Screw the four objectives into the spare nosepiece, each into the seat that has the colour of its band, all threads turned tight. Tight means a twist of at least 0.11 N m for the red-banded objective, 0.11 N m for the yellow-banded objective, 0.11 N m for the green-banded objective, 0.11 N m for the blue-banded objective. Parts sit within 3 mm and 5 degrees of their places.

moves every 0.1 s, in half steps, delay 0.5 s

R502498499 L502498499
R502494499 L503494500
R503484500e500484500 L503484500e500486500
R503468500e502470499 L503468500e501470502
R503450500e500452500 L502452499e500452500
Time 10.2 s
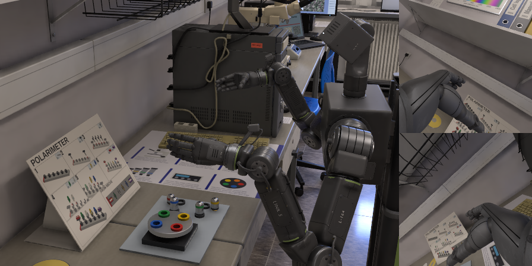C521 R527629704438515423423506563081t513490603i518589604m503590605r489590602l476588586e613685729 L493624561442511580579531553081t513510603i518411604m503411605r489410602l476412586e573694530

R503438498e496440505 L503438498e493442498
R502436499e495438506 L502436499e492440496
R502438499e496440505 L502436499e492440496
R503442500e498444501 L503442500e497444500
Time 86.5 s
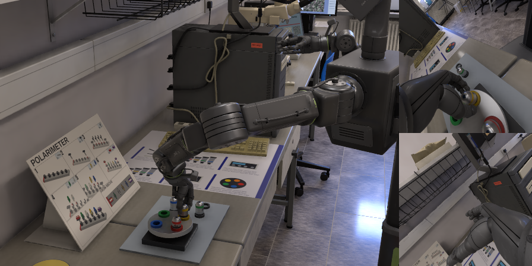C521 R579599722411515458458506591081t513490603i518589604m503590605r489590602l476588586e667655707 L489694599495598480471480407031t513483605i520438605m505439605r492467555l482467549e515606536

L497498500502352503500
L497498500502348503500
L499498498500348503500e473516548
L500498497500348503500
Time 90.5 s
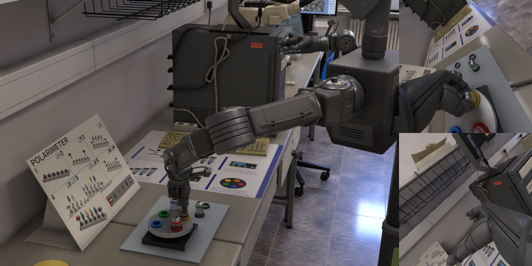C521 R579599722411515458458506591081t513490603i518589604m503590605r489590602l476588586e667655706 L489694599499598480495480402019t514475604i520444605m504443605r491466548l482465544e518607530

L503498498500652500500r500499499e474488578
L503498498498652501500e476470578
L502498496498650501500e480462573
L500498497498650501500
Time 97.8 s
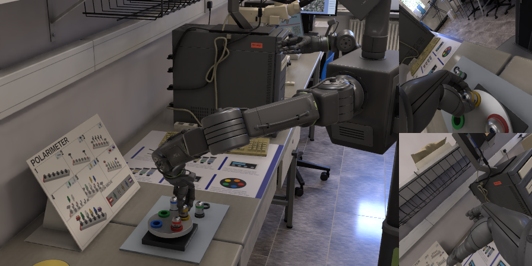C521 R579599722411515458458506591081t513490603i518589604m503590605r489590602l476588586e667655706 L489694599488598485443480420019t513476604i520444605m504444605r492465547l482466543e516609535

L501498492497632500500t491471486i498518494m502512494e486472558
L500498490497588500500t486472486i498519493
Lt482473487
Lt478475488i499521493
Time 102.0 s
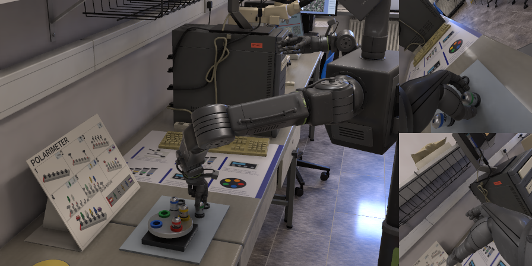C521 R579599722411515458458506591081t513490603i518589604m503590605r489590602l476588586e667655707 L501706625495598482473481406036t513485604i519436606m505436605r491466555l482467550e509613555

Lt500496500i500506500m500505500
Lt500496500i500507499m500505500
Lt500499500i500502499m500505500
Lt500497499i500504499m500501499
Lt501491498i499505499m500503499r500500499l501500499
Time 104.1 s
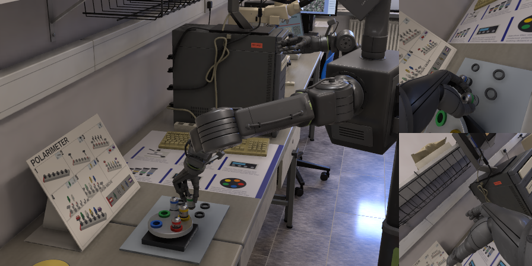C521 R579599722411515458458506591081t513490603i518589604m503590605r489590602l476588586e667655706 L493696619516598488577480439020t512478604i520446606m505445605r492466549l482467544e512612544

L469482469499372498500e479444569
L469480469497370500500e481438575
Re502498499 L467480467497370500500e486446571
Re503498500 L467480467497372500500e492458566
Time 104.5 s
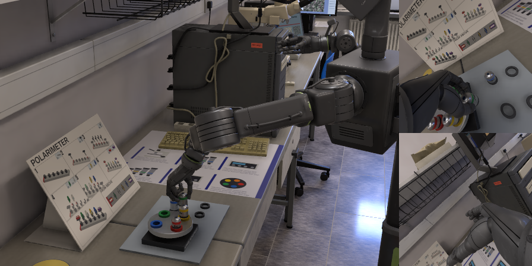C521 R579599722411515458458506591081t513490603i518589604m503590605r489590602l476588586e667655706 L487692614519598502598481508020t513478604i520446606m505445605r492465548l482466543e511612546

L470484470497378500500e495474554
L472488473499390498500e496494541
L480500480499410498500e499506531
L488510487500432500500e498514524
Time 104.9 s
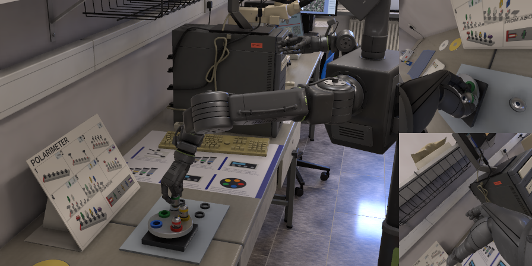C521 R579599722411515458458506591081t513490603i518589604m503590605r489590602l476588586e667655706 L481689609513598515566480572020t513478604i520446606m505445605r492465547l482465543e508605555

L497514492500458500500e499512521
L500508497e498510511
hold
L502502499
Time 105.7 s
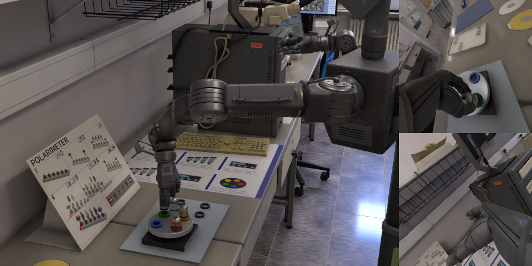C521 R579599722411515458458506591081t513490603i518589604m503590605r489590602l476588586e668655706 L474689604497598519480481596020t513478604i520446606m505445605r492465547l482465543e507601567

L502506496493500500500
L502510496
L502512496
L502510499
L502508499500504500500
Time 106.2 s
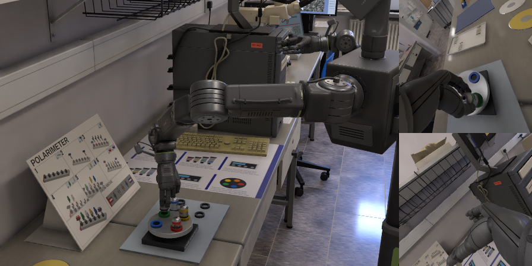C521 R579599722411515458458506591081t513490603i518589604m503590605r489590602l476588586e668655706 L474690604497598519481481596020t513478604i520446606m505445605r492465547l482465543e507602567

L502502499500518500500
L500502497500538500500e499490498
L500502497500574500500
L500502500500606500500e501472479
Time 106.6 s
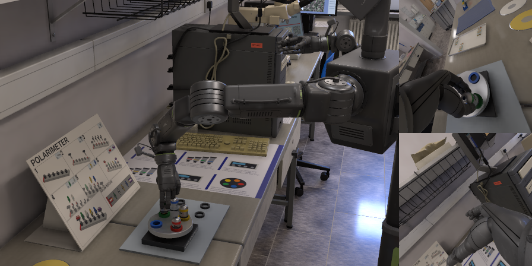C521 R579599722411515458458506591081t513490603i518589604m503590605r489590602l476588586e668655706 L474691603497599516481484597020t513478604i520446606m505445605r492465547l482465543e507603569

L501502502500628500500
L500502503500638500500e504500439
L501502504500640500500e510524410
Re498500501 L500502503502640499500e517542394
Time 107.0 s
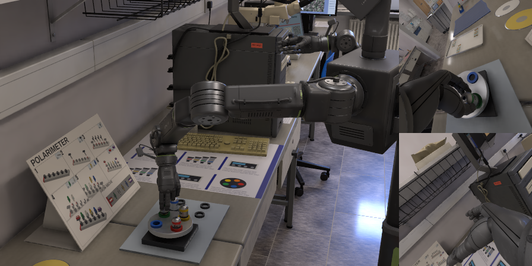C521 R579599722411515458458506591081t513490603i518589604m503590605r489590602l476588586e668655706 L474692603498599516489484598020t513478604i520446606m505445605r492465547l482465543e507603569

L500502503502640499500e524542396
L500502500502640499500e529536403
L501500502502642499500
L504500502502642499500
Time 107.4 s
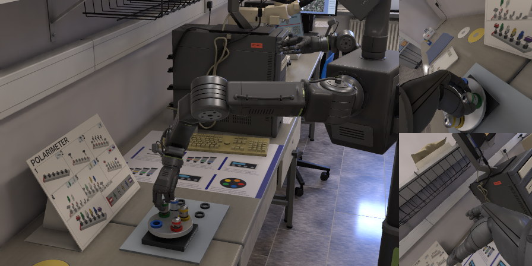C521 R579599722411515458458506591081t513490603i518589604m503590605r489590602l476588586e668655707 L474692603508599514552484584020t514478604i520446606m505445605r492465547l482465543e507599563

L504502502500642497500e519506455
L506502501500640497500
L506500501500634500500
L504500499501628502500
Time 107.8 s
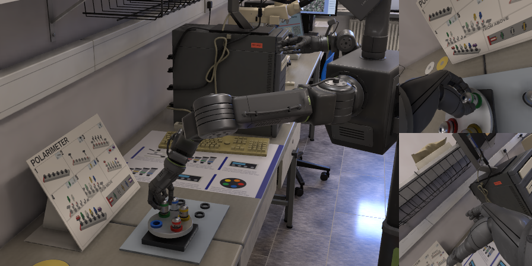C521 R579599721411515458458506591081t513490603i518589604m503590605r489590602l476588586e667655706 L474692604517598503596483520020t513478604i520446606m505445605r492465547l482465543e511605546

L504500499501626502500
L504500499501632502500
L506502498502638499500
L505502496502640499500
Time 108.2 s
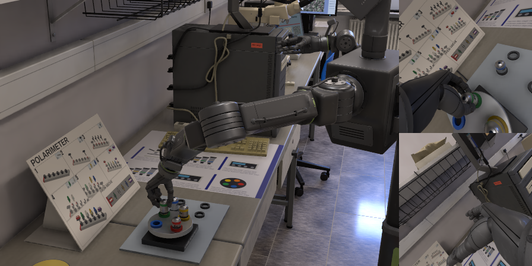C521 R579599722411515458458506591081t513490603i518589604m503590605r489590602l476588586e668655706 L474692604516598488580480443020t513478604i520446606m505444605r492465547l482465543e514606537

L505502496502640499500
L505502494502640499500e480522570
L505502494502642499500e477512583
L504502495499642498500e479502589
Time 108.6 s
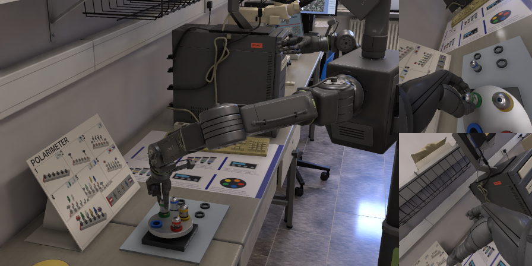C521 R579599722411515458458506591081t513490603i518589604m503590605r489590602l476588586e668655706 L475692604503598480520480404020t514478604i520446606m505445605r492465547l482465543e514608538

L504502495499642498500e482486592
L502502493497640500500e483474590
L500500493498640501500e487462582
L498500494498638501500e490466573
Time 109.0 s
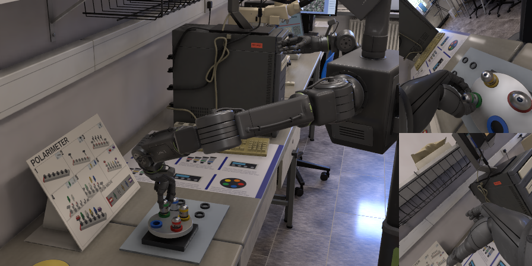C521 R579599722411515458458506591081t513490603i518589604m503590605r489590602l476588586e668655706 L475692604488598484444481419020t514478604i520446606m505445605r492465547l482465543e511613546

L498500494499608498500
L499500496499564498500
hold
hold
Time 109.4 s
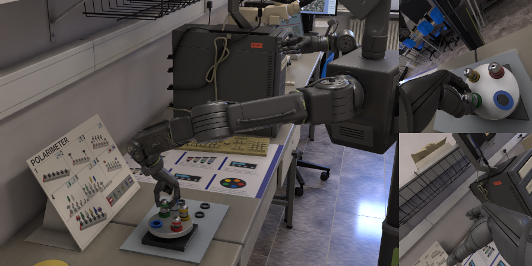C521 R579599722411515458458506591081t513490603i518589604m503590605r489590602l476588586e667655706 L475693604481598498403481486020t514478604i520446605m505445604r492465547l482465543e508612560

hold
Lt500486496i499507498m500505498r500499499
L502502499500494500500t500494498i500503499m500502499
L502502499500484500500t500501500i500499500m500499500r500501500e501500504
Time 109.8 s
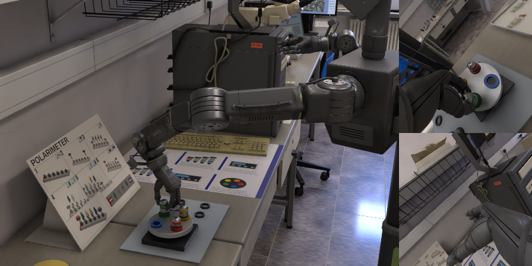C521 R579599722411515458458506591081t513490603i518589604m503590605r489590602l476588586e667655706 L475692603484598509414481548020t514478604i520446606m505445605r492465547l482465543e507607569

L502502499500466500500r500501501
L500500500500428500500t500501500i500498500m500498500
L501500502500390500500t501502500i500498500m500497500e503508470
L501498502500362500500t501504500i500496500m500496500
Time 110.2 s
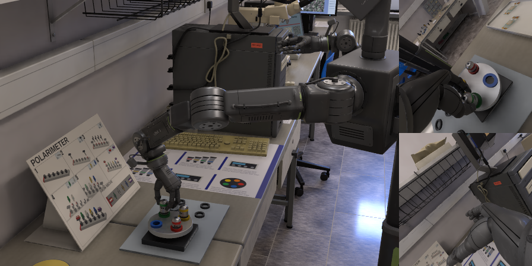C521 R579599722411515458458506591081t513490603i518589604m503590605r489590602l476588586e668655706 L475692603484598510416481551020t513478604i520446606m505445605r492464547l482465543e507607569

L500498503500352500500t500503500m500496500
L500496503500350500500i499497500m500498500e511508419
L500496503503350500500t499500500i500497500r500500503l500501503
L500496500503348500500r500501503
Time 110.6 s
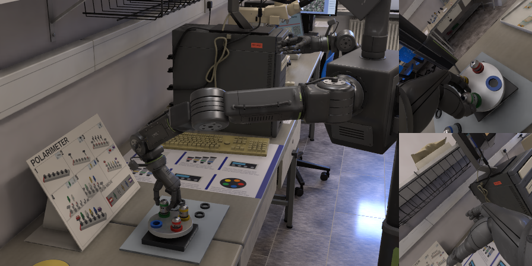C521 R579599722411515458458506591081t513490603i518589604m503590605r489590602l476588586e668655706 L475693603482598505406481527024t513480604i520444606m505443605r492465548l482465543e507607568

L498494501503348500500r500501506l500501505
L498494501503352500500e523488425
L500496503503356500500e521488439
L500496503503364500500m500500501r500500502l501500502
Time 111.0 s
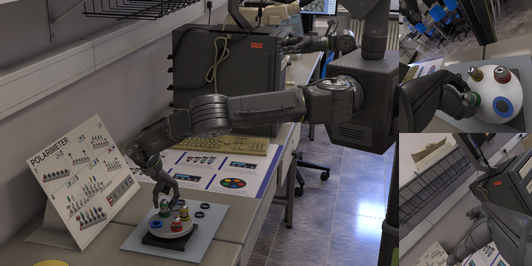C521 R579599722411515458458506591081t513490603i518589604m503590605r489590602l476588586e667655707 L474693604484598489417480447031t513483604i520440606m505439605r492465548l482465543e508608559

Re498498501 L501496502503370500500e513486470
Re498498501 L504496502503374500500l500500501e512508473
L503498500503368500500l500500501
L499498498501360502500
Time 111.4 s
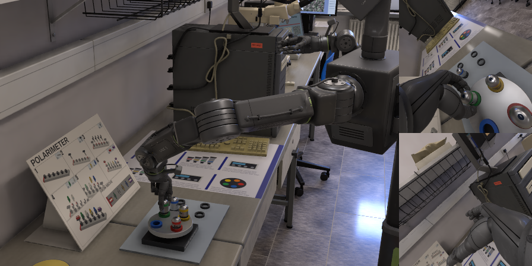C521 R579599722411515458458506591081t513490603i518589604m503590605r489590602l476588586e667655706 L474693603498598480488480403032t513483604i520439606m505439605r492466554l482467548e511606544

L495498496500354503500
L496498498500350503500
L498498497500348503500e480516553
L500498497498348501500e477512565
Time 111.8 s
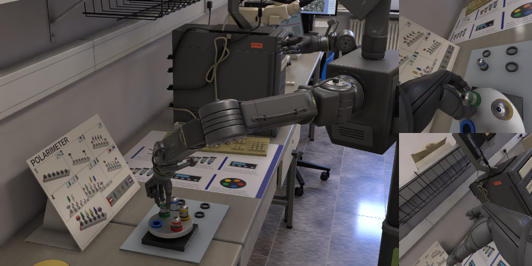C521 R579599722411515458458506591081t513490603i518589604m503590605r489590602l476588586e667655706 L475693603513598484558479421032t513483604i520439606m505439606r492466555l482467549e514604538

L502498496498348501500e473498581
L505500496497348500500e471476600
L505498496497348500500e474462605
L505496496497348500500e481464600
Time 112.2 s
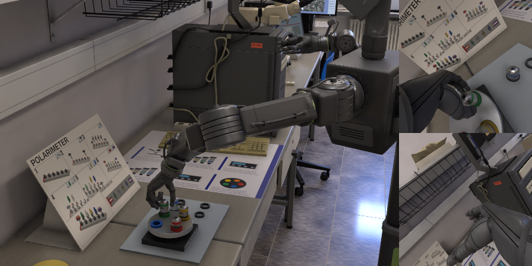C521 R579599722411515458458506591081t513490603i518589604m503590605r489590602l476588586e667655706 L475692604520598498598480491032t513483604i520439606m505439606r492466555l482467550e514608539

L505496496497348500500e487474592
L503496498497366500500
L502496499497410500500e496498548
hold
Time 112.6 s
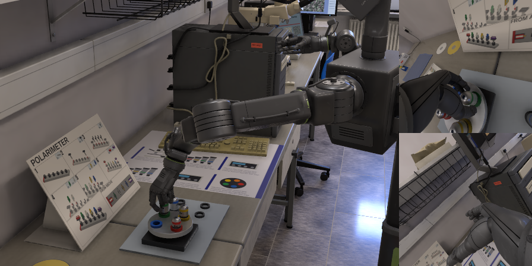C521 R579599722411516458458506591081t513490603i518589604m503590605r489590602l476588586e667655707 L475693604514598515569480570032t513483604i520439606m505439606r492466555l482467550e510608550

hold
hold
hold
Lt500498500i500503500m500503500
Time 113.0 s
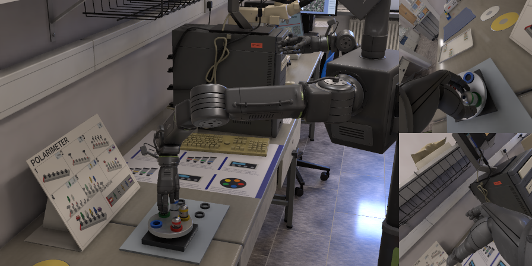C521 R579599722411515458458506591081t513490603i518589604m503590605r489590602l476588586e668655706 L474692604498598519495481598032t513483604i520439606m505439606r492466555l482467550e507603565

L502498499502502499500t500495500i500506500m500506500
Li500506500
L502498499502506499500t500495500i500506500m500506500
L502500499500516500500t500496500i500502500m500501499
L500500500500534500500t500495499i499504499m500504498
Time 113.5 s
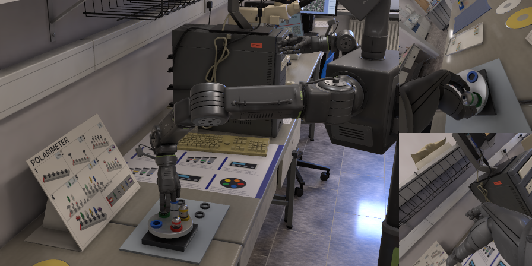C521 R579599722411515458458506591081t513490603i518589604m503590605r489590602l476588586e667655706 L474692604497598518484481597032t513483604i520439606m505439606r492466555l482467550e507603567

L500500500500572500500t501484495i498509497m500509496r500500498l500500498
L500500500500610500500t502474490i498515495m499514494e502478473
L500498500501638502500t502473488i498516494m499516493r500500497
L501498502501648502500t502472488l501500498e508494431
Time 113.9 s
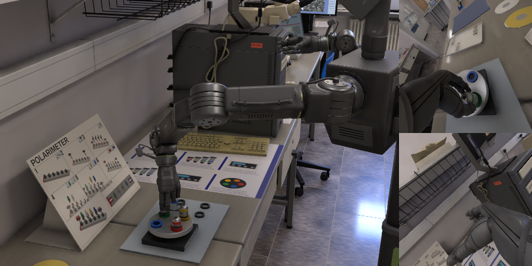C521 R579599722411515458458506591081t513490603i518589604m503590605r489590602l476588586e667655706 L474692604498598519486481597022t513479605i520444606m505444606r492466555l482467550e507603567

L501498502503650500500t502473489m500516493r500500498e513520408
Re497500502 L501498502502650499500r500500498l501500498e521538396
L501498502503650500500r499500498l500500498e528540398
L504498502501650502500
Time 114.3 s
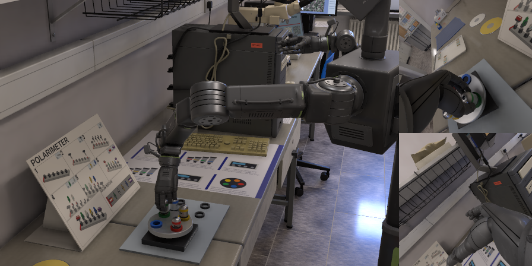C521 R579599722411515458458506591081t513490603i518589604m503590605r489590602l476588586e667655706 L474692604506598518529481594019t514477604i520445605m505444605r492466553l482467548e507602565

L504498502501650502500r500500498l500500498
L504498502501650502500e521504449
L506498501503642500500
L504498499503634500500
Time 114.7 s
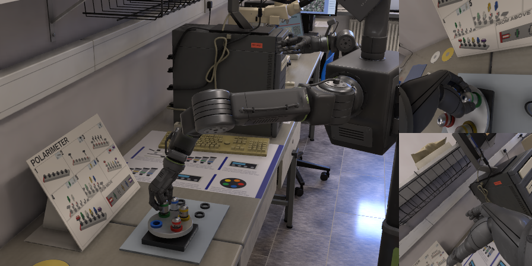C521 R579599722411516458458506591081t513490603i518589604m503590605r489590602l476588586e667655707 L474692604519598507590480538019t514477604i520446605m505444605r492466551l483467546e509603551

L504498499503628500500t502473489r499499499l500499499
L503498498503624500500e499524506
L503498498502626499500
L503498498502634499500
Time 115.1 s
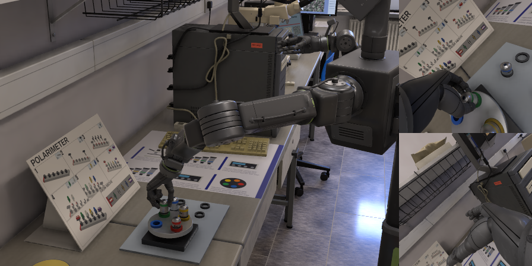C521 R578599722411515458458506591081t513490603i518589604m503590605r489590602l476588586e667655706 L474693604517598490587480455019t513477604i520446605m505444605r492466549l482467544e513605539

L503498498502644499500r500499499l500499499
L503498498502648499500
L503498498502650499500e476520581
L502498496502650499500
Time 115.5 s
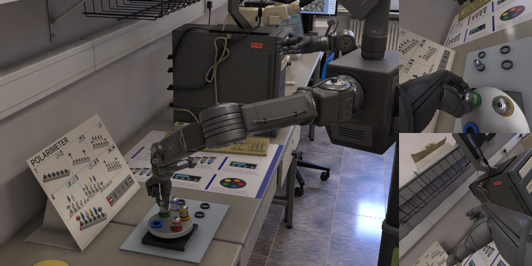C521 R579599722411515458458506591081t513490603i518589604m503590605r489590602l476588586e667655706 L475693604506598481532480407019t513476604i520446605m505444605r491466548l482466543e514606537

L502498496499652498500e477498598
L502498496499652498500e481476600
L502498496497650500500e481466600
L499498496500650500500e486458591
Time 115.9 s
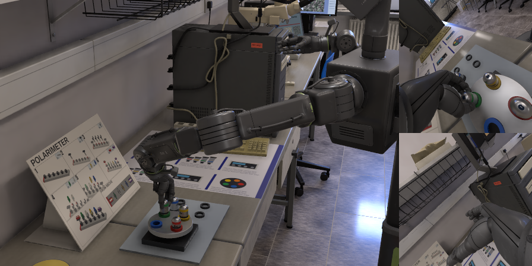C521 R579599722411515458458506591081t513490603i518589604m503590605r489590602l476588586e667655706 L475693604490598483454480414019t513476604i521445605m505444605r491465547l482465543e513613543

L499498496498636501500e494460568
L500498497498592501500
L499498498497546500500
hold
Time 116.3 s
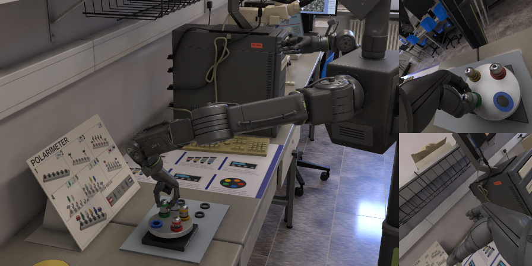C521 R579599722411515458458506591081t513490603i518589604m503590605r489590602l476588586e667655706 L475693604481598497404481481019t513477604i520446605m505444605r491465547l482465543e509613557

hold
L502498499
hold
hold
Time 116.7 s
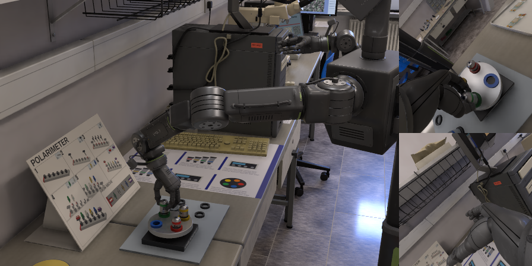C521 R579599722411515458458506591081t513490603i518589604m503590605r489590602l476588586e667655707 L475693604484598510414481548019t513477604i520446605m505444605r491465547l482465543e507606569

L502498499501498502500t501475490i498514496m500515494r500499500
L503498500501494502500t500488497i499506499m500507498
L503498500501482502500t500501500i499500500m500499500r500501500
L501498502500466500500i499499500r500501500
L501498502500428500500t500501500i500498500m500498500e502506489
L501500502500390500500t500502500m500498500
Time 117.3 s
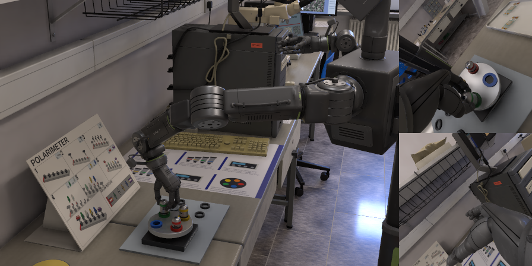C521 R579599722411515458458506591081t513490603i518589604m503590605r489590602l476588586e667655707 L475693604485598509416482551019t513476604i520446605m505444605r491465547l482465543e507606570

L501500502500362500500t500504500i500497500m500496500
L501500502500352500500t500504500i499496499r500500502l501502502
L502498499502350499500i499495499r500501505l500502504e510508414
L502498499502350499500i499498499m500500499r500501504e517508404
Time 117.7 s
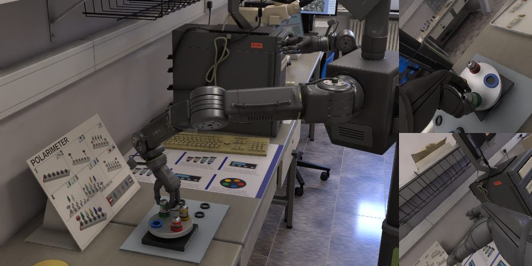C521 R579599722411515458458506591081t513490603i518589604m503590605r489590602l476588586e667655707 L474692604483598508412481543022t513478604i521444606m505443606r492465547l482465542e507607569

L500496500502350499500l500499504
L498496501500350500500i500501500r500499503l501500504
L500496500501352502500
L500498500501354502500r500499503e519480443
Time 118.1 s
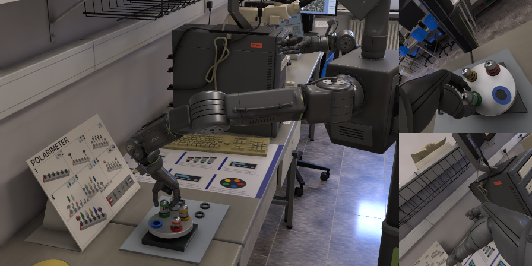C521 R579599722411515458458506591081t513490603i518589604m503590605r489590602l476588586e667655706 L474693604482598495405481476029t512481604i521441606m505439606r492465547l482465543e508608562

L500498500503362500500r500500502e516480455
L503498500504370499500e516496465
L504498502503374500500e516518468
L501496502503370500500r500501501
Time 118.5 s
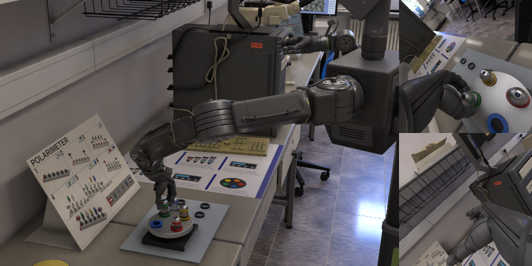C521 R579599722411515458458506591081t513490603i518589604m503590605r489590602l476588586e667655706 L474693604492598482457480412031t512483604i520438605m505439605r492466552l482466548e510608547

L499496498501360502500
L495496496500354503500
L496498498500350503500
L498498497500348503500e480516553
